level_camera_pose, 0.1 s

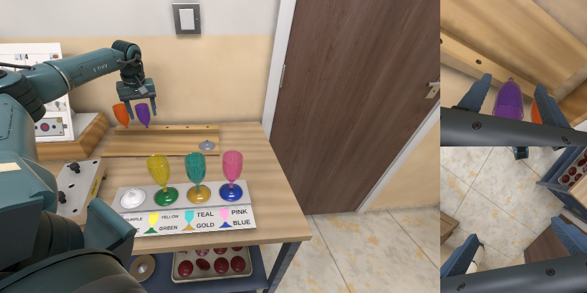R 401 117 61, 0 100 0, -82 0 57, 110. L -277 331 619, -7 99 15, -93 -1 -37, 66. Base. Head 35 38. Camera 450, 0 61 79, 100 0 0
R600529265500600500418500557110 L431583405493599515407499463066 B500500500 E500500

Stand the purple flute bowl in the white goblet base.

L429583409493598516407499463066
